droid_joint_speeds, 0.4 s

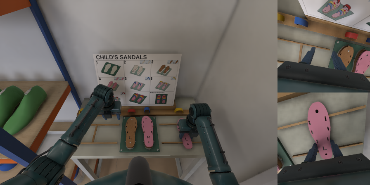R joints 13 5 -3 92 5 -103 3, 439 -238 19, 3 -1 -100, 1 -100 1, 43. L joints 30 8 -27 84 16 -98 27, 517 139 70, 17 0 -99, 1 -100 0, 56. Torso joints 492. Base. Head 0 43. Camera 112 0 625, 73 0 -68, 0 -100 0

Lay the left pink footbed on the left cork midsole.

[0.00, 0.00, 0.00, -0.01, 0.00, 0.00, 0.00, 0.66, 0.30, 0.19, 0.19, -0.53, 0.18, 0.28, -0.41, 0.55, 0.000, 0.000, 0.000, 0.000, 0.00, 0.00]
